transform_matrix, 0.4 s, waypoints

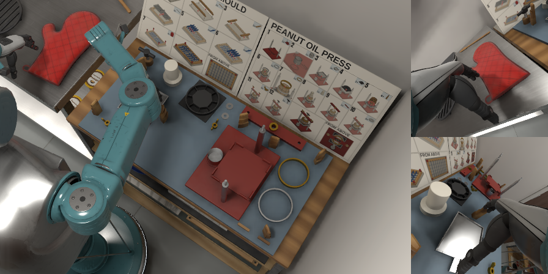R 492 -95 98, 0 -2 -100, -27 -96 2, 96, tips 15 -29 113, 21 123 113, 4 123 115. L 415 282 121, 0 0 -100, -100 0 0, 96, tips 15 12 123, 21 -106 124, 4 -106 125. Base. Camera -57 -578 1387, 34 16 -92, 42 -91 -1
right matrix: 0.961 -0.275 -0.004 0.492 -0.275 -0.961 -0.017 -0.095 0.001 0.017 -1.000 0.098; gripper: 0.096; thumb: 0.015 -0.029 0.113; index: 0.021 0.123 0.113; middle: 0.004 0.123 0.115
left matrix: 0.000 -1.000 0.000 0.415 -1.000 0.000 0.001 0.282 -0.001 0.000 -1.000 0.121; gripper: 0.096; thumb: 0.015 0.012 0.123; index: 0.021 -0.106 0.124; middle: 0.004 -0.106 0.125
base: 0.000 0.000 0.000

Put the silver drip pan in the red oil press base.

right matrix: 0.962 -0.272 -0.002 0.491 -0.272 -0.962 -0.015 -0.095 0.003 0.015 -1.000 0.088; thumb: 0.015 -0.028 0.114; index: 0.021 0.120 0.115; middle: 0.004 0.121 0.117
left matrix: 0.000 -1.000 0.000 0.415 -1.000 0.000 0.000 0.282 0.000 0.000 -1.000 0.121
